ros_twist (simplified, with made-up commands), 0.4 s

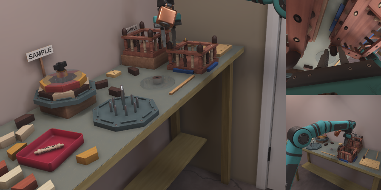R 828 73 972, -20 13 -97, -55 -83 0, 30. Camera -127 950 1324, 73 -55 -41, -63 -77 -9

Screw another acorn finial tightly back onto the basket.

twist: {linear: {x: -0.003, y: -0.003, z: -0.002}, angular: {x: 0.02, y: -0.01, z: -2.08}}
gripper: {position: 0.000}
